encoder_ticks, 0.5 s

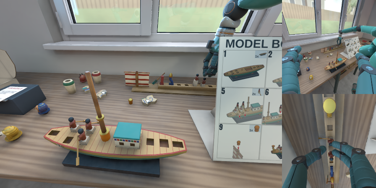R joints 80 72 -90 59 111 -67 -155, 538 -484 100, 4 8 -100, -90 43 0, 13, tips 0 -15 145, 12 15 146, -12 14 146. L joints 7 45 63 123 -51 90 -116, 278 354 433, 50 -86 -11, -86 -51 -1, 126, tips 0 75 145, 12 -74 147, -12 -74 147. Torso joints 477. Base. Head -20 33. Camera 192 -30 291, 79 -29 -55, -34 -94 0
2958,2863,1028,2719,3315,1284,289,13,0,-15,145,12,15,146,-12,14,146,2133,2555,2767,3450,1463,3075,730,126,0,75,145,12,-74,147,-12,-74,147,477,0,0,2048,1821,2424

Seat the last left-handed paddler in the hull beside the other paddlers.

2943,2842,1008,2702,3321,1312,283,18,0,-18,145,12,17,146,-12,17,146,2133,2555,2768,3451,1464,3075,730,126,0,75,145,12,-74,147,-12,-74,147,477,0,0,2048,1821,2424
